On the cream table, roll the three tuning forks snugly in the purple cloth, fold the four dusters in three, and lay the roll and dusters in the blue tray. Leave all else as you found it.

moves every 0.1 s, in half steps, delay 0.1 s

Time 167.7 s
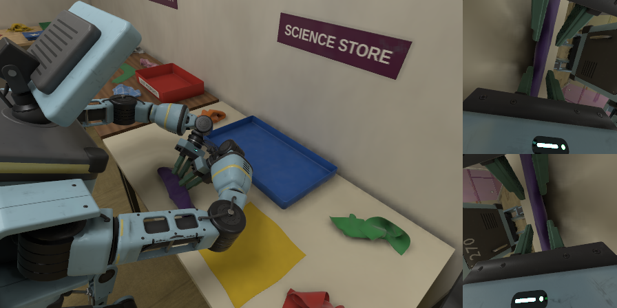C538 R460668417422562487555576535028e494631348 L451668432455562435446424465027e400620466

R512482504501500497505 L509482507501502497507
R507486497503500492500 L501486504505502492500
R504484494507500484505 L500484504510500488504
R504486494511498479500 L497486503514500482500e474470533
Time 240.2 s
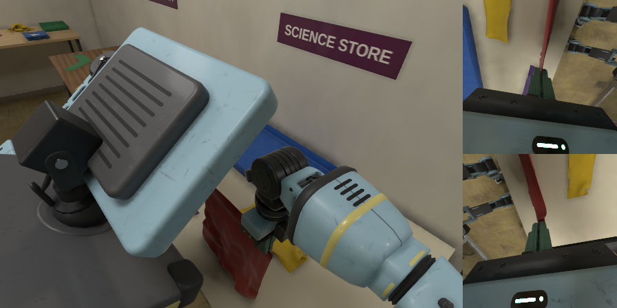C538 R520627328500600500580501561002e555574260 L485624375499600499421499439002e422569419

R537518529 L537518529
R533522526 L533520526
R531522525 L530522523
R529522521 L528522522
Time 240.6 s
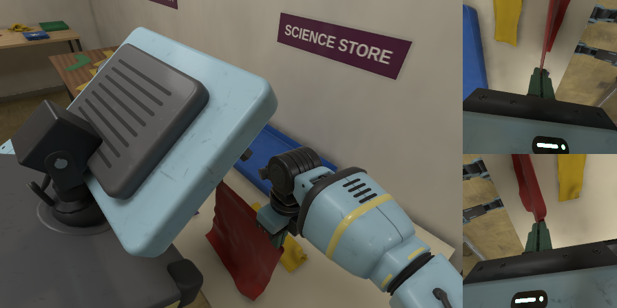C538 R528631334500600500579501561002e556577263 L492629380499600499421499439002e426573419

R527522520 L527524520
R521520516 L522520517
R515516511 L515516511
R508510505 L508508505
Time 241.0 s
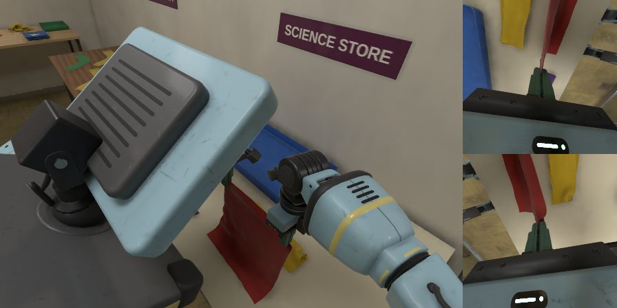C538 R533635338500600500580501561002e557580265 L497633384499600499421499439002e429576419

R503504501
hold
hold
hold
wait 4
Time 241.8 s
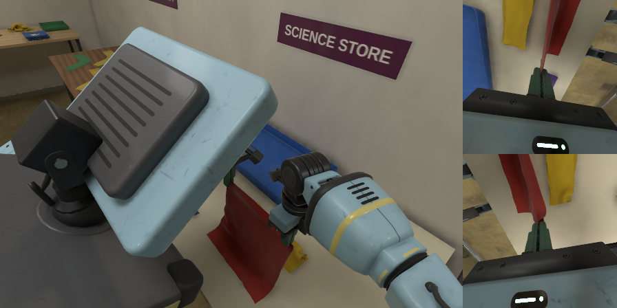C538 R533636338500600500580500561002e557581265 L498634385500600500421499439002e429576419

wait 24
R496506495500502500500 L499508498500504500500
R492514490500506500500 L499514496500508500500
R488522485e501500491 L495522493502506499500e499504503
R483526485500504500500 L492526490501504497500e495504504
R478530483 L484530487e493504505
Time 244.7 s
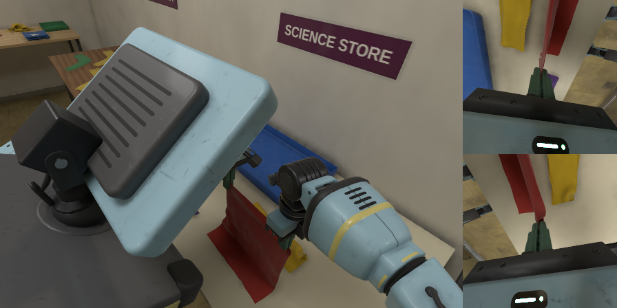C538 R531640336500600500581500558002e557581264 L497637384500600500418500442002e429577419

R474534482 L475532484e490510508
R474534482 L471532481e492512507
R476532481 L474534482
R473532480 L474534482
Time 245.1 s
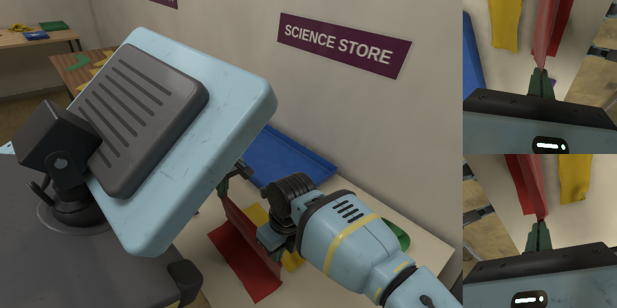C538 R526647332500600500582500558002e558584263 L492644380501600500418501443002e427579421

R473534480 L471534481
R473534480 L471532481
R473534480 L471532481
R473532480 L474532482499500503500
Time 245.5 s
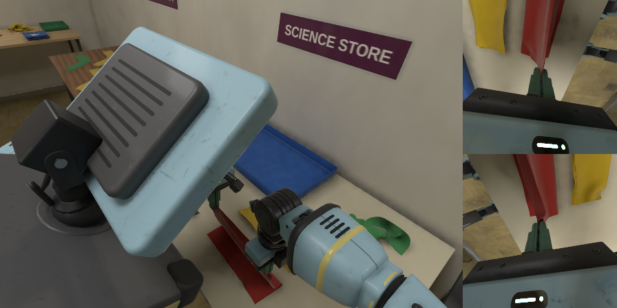C538 R520654328500600500582500558002e559587263 L487651376501600500418501443002e426583422

R474530482 L476530481
R477526485 L477526485e497504503
R482524486 L480524486
R485518489 L483518489
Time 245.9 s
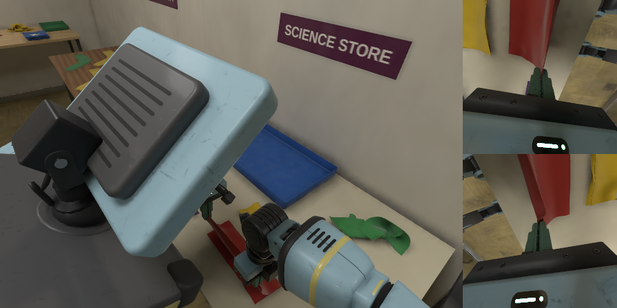C538 R515661324500600500582500558002e559590264 L481658372500600500418500443002e426584423

R488514490 L488514492
L494508496
R497502499 L497502499
R500500500
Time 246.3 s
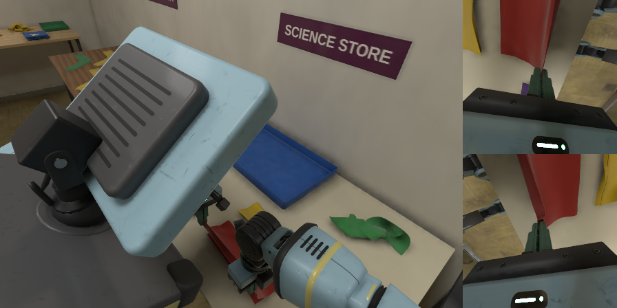C538 R513663323500600500582500558002e559591264 L479660371500600500418500443002e426585423

hold
hold
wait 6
R505506502 L506508504499500503500
R508514505 L512514508496500506500
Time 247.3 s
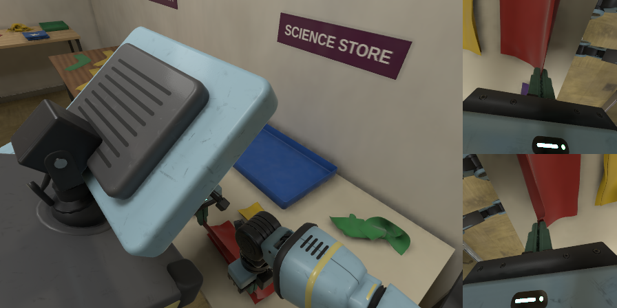C538 R513663323500600500582500558002e559591264 L480661371499600500418499443002e427586423

R514520509 L517520511493500509500
R518522513e498506507 L520522514492500512500
R520524514 L523526515491498514500
R523522515 L523526515489498517500
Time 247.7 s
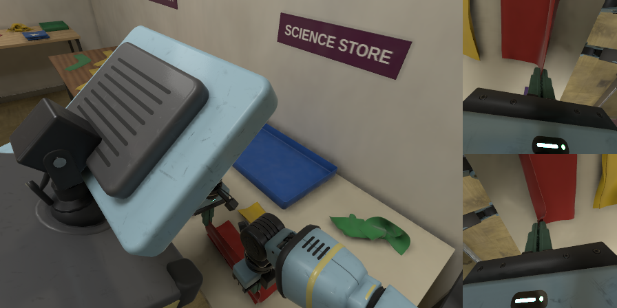C538 R517668326500600500582500558002e559593265 L484665374491599493419488443002e430590422

R528522517503500497500 L523528515487500518500
R532518522504500494500 L525524516486500518500
R530518523505500492500 L524526517484500521500
R526516518505500492500 L522526517485500523500
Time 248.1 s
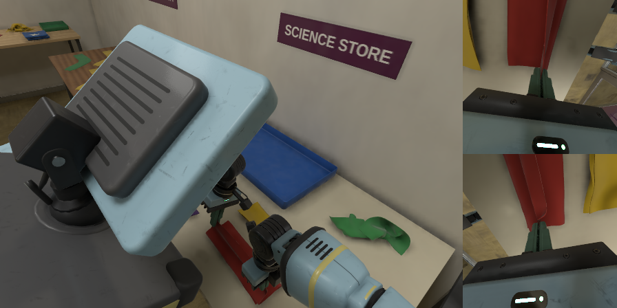C538 R523672330504600502582496558002e559596266 L489671377476596483422470445002e436597420

R514518509 L518522514487500522500
R503518503 L517518511488500520500
R497518499 L514516508489500515500
R495514498 L508512505492500512500
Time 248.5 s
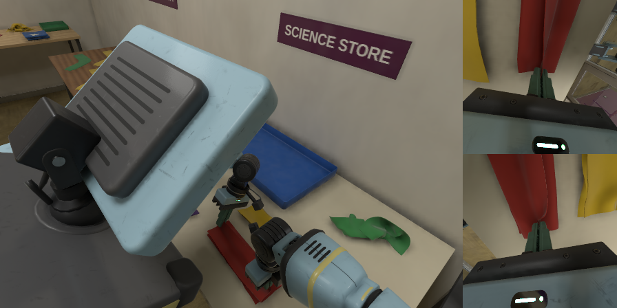C538 R525676331506600503581493558002e559598266 L492675380462589473427454449002e442604416

R497508497 L504506505497500508500
hold
hold
hold
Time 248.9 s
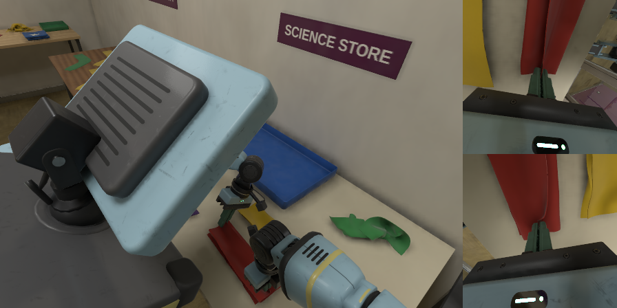C538 R524677331506600504581493558002e559599266 L493676380460587472429451450002e444606414

hold
L500500500498500501500
hold
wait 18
R501500502500500500510 L501500502500500500510
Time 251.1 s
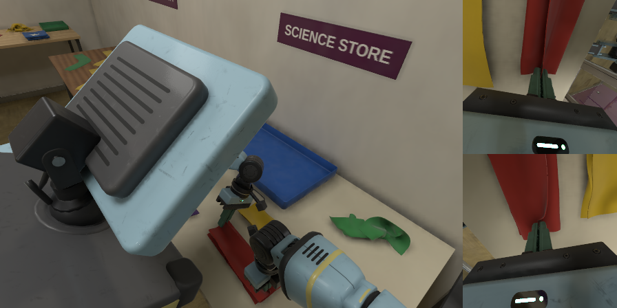C538 R524677331506600504581493558002e559599266 L493676380459587471429450450002e444606414

R503502503501500502508 L503500501500500500507
R504502505499500503500 L505500502
R506502504497502503504 L505500502500500500504
R506502504497500503500 L506500504
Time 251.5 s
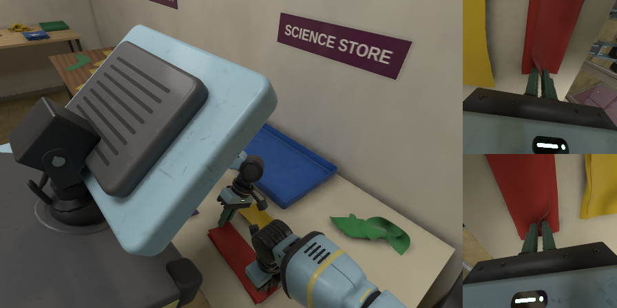C538 R525677332504600503582495557015e559599267 L494676381459587471429450450008e445606414

R506502504498500505506 L506500504500500500510
R507500506
R506500504499500503505 L503500503500500500504
R503502503499500503500 L503500503
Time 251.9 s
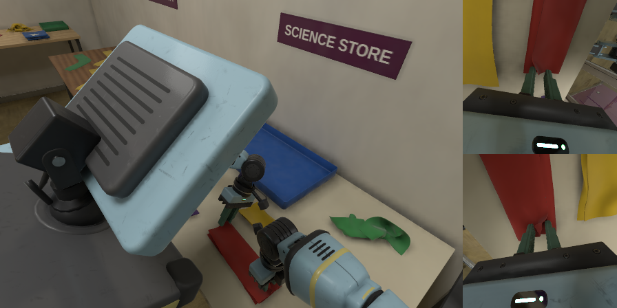C538 R527677332501600501582498557026e559599267 L495676381459587471429450450022e445606414

R503502503499500503500 L503500503
Le504494499
Re500492504
hold
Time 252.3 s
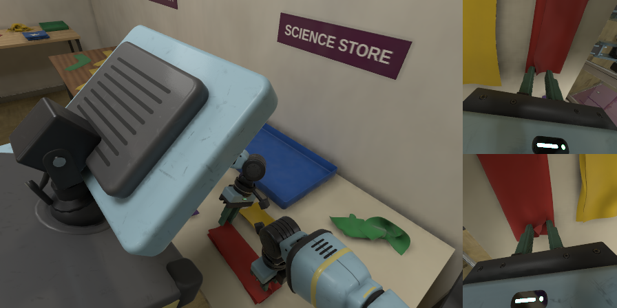C538 R527678333500600501582500557026e559599267 L495676382459587471429450450022e446606413

L500498500498500501500
L500498500
hold
R503500501498500501503 L500500500502500499503
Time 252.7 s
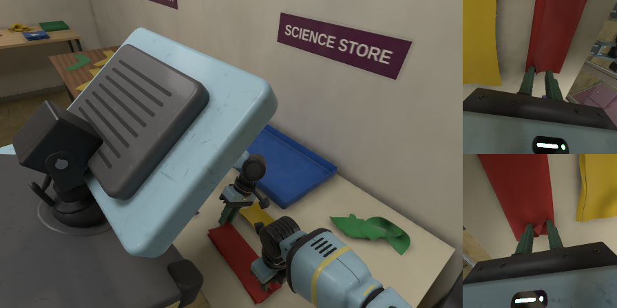C538 R527678333500600501582500558026e559599267 L495676382459586470429450451022e446606413

R512494508 L507490506504500494500
R518486514 L509478512507500491500
R518476508 L507468512510500488500
R513468499 L502464510511500485503e478460515
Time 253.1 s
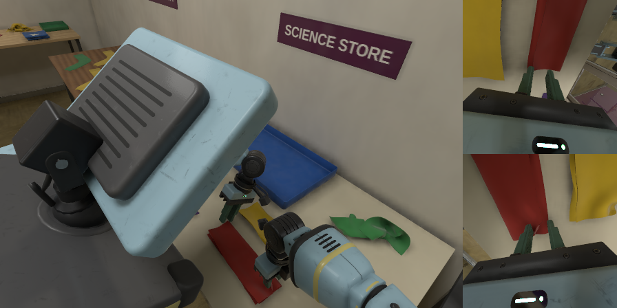C538 R530675335500600500582500558029e559598267 L496672384464590475426457448025e444602415

R512458493 L495458510513500482500e469452519
R511448489 L492454512514500480500
R512442487 L492452512512500480500
R512442487 L491454510511500483500
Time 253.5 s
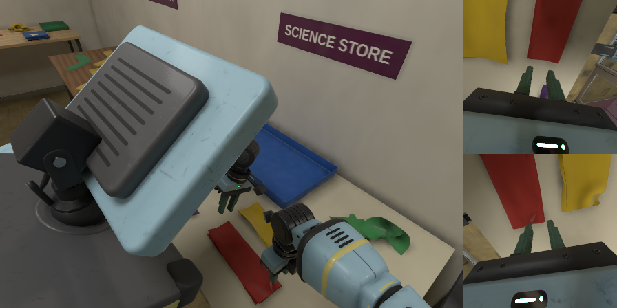C538 R533662332500600500582500558029e560592263 L495661386479597485421475444028e436593419

R511448489 L493458509509500486500
R509460490 L493468509509500490503
R504478494 L496484506
L499494503501500497500
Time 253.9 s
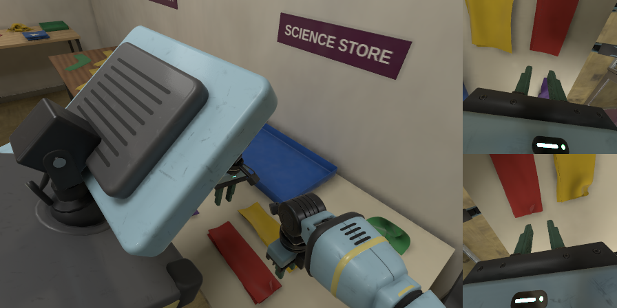C538 R534655331500600500582500558029e559589259 L494656388486598490420483443031e431588421

L500500500
hold
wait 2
B502498500
B507493500
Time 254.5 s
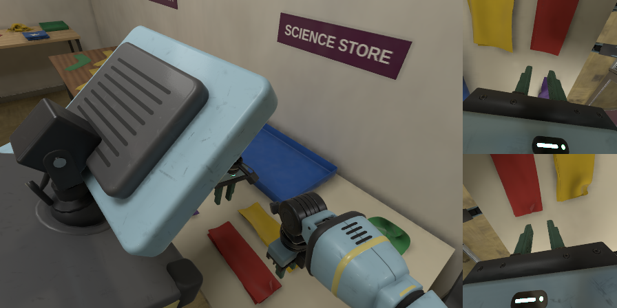C538 R534655331500600500582500558029e560589259 L494655388486599490419483443031e431588421

B515486500
B523479500
R506502500 B530473500
B534468500
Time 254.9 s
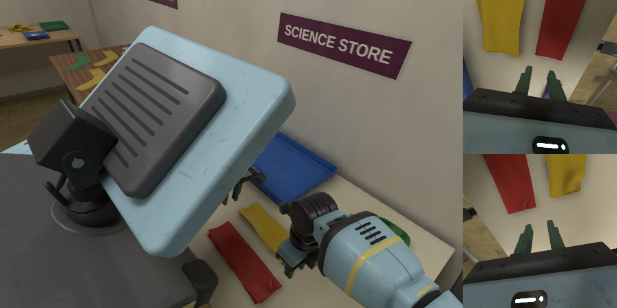C538 R544655330500600500582500558029e572589259 L503655387486599490419483443031e443588421

B535466500
B535467500
B533470500
B529473500
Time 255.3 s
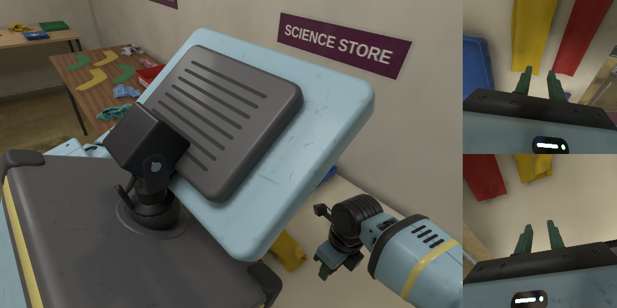C538 R565655329500600500582500558029e592589258 L525655386486599490419483443031e464588420

B522479500
R497498499499500498500 B515485500
R496498500 B507493499
hold
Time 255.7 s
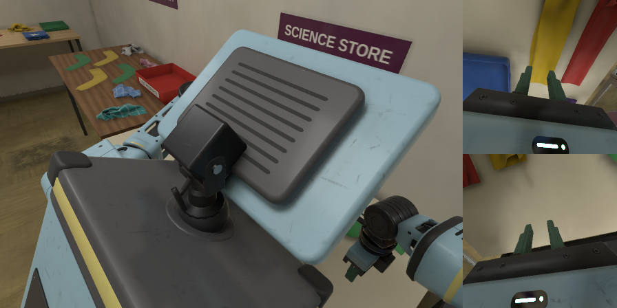C538 R578655329500600500582500558029e602588258 L537656386486599490419483443031e474588419

hold
hold
hold
hold
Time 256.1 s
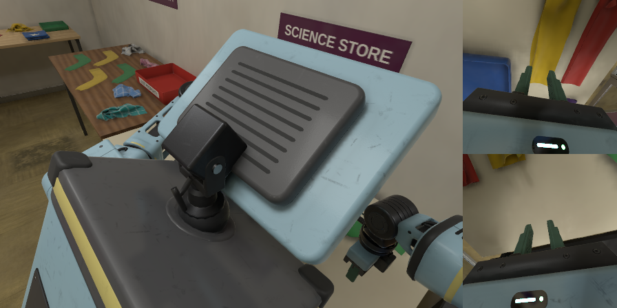C538 R577655329500600500582500557029e602588258 L536655386486599490419483443031e474588420

hold
hold
L520502503496500495500
L545506504491498488500
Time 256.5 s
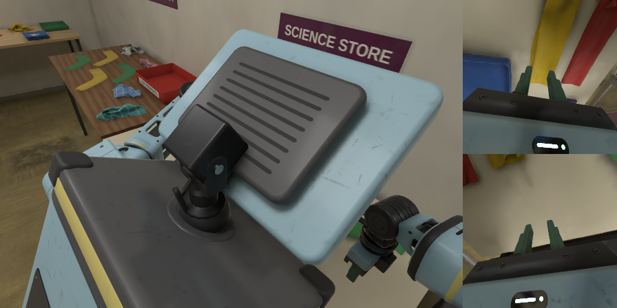C538 R577655329500600500582500557029e602588258 L538656386488599489419484444031e474589419

L560510505487498483500
L569510506486498480500
L578510507484496476500
L582510507484496476503e520524490
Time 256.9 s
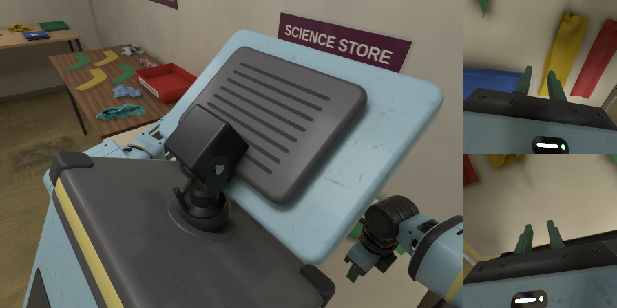C538 R577655329500600500582500557029e602588258 L553658387502598479418489443031e478595418

L585510508484496476500
L585510508484496476500
L576512507484498476500
L569508506487498477500
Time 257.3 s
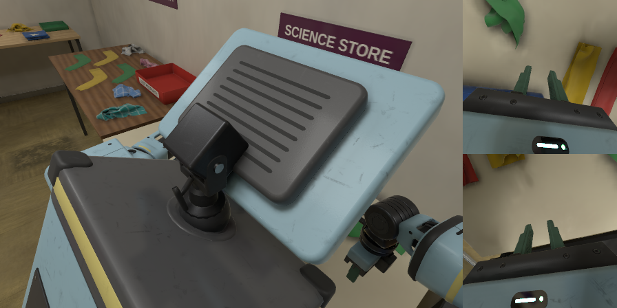C538 R577655329500600500582500557029e602588258 L572660389520592466418497442034e484602415

L555506504489498483500
L542506503491498488500
L524504501495498493500
L509502501
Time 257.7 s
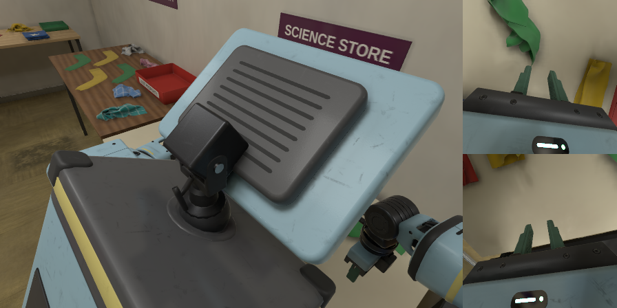C538 R577655329500600500582500557029e602588258 L579662390527588462419499442034e487606412

hold
hold
L506510498
L512524498500500500497
L515534494
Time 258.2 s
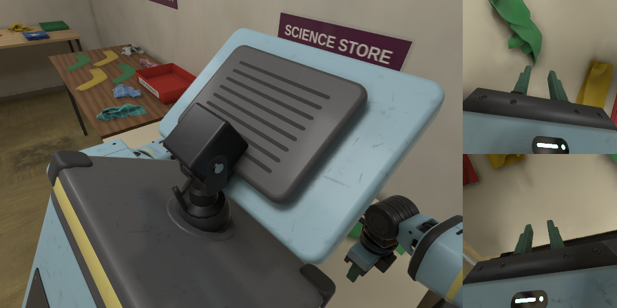C538 R577655329500600500582500557029e602588258 L580663390527588462419500441033e489608411

L517536494e516512485
L514536492
L514532492502500499500
L511532489
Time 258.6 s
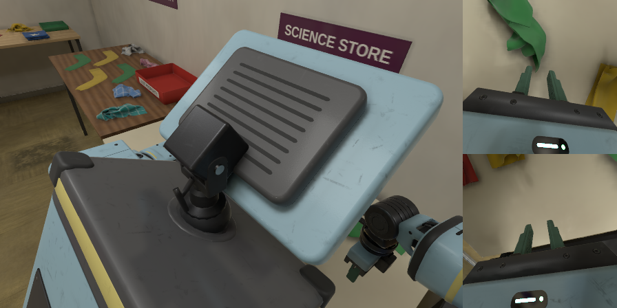C538 R577655329500600500582500557029e602589258 L583671388527588462419499442031e492611408

L509532490
L507528491
L508520493
L504512494
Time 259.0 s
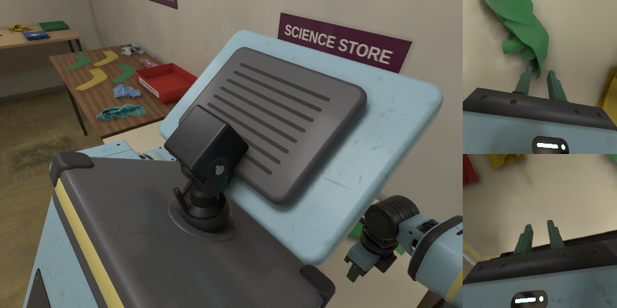C538 R577655329500600500582500557029e602589258 L585677386527588462419500441031e495615405

hold
hold
hold
L500500500500500500494
hold
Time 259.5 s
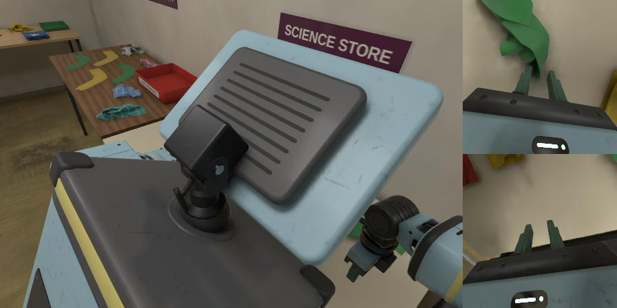C538 R577655329500600500582500557029e602589258 L585678386527588462419500441030e495615405

L500500500500500500494
hold
L500500500500500500494
hold
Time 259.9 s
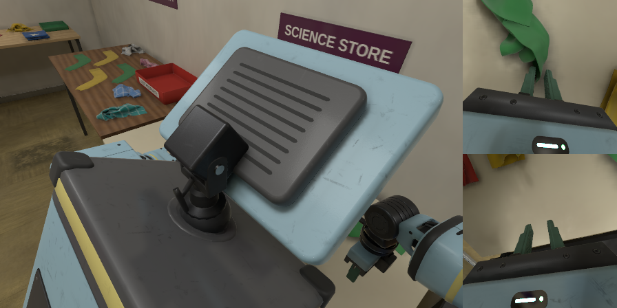C538 R577655329500600500582500557029e602589258 L585678386527588462419500441013e495615405

L500500500500500500496
hold
L500500500500500500497
hold
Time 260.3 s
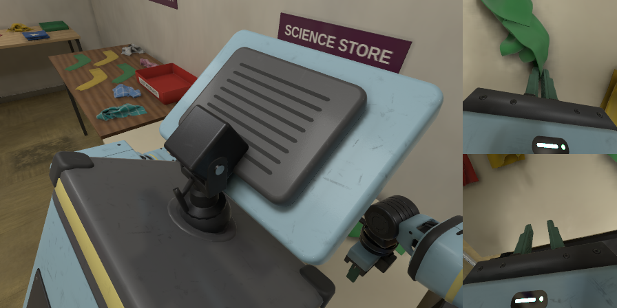C538 R577655329500600500582500557029e602589258 L585678386527588462419500441002e495615405

L500500500500500500497
hold
hold
L500500500500500500504
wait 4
R503494497506498504503 L503478497503500503500
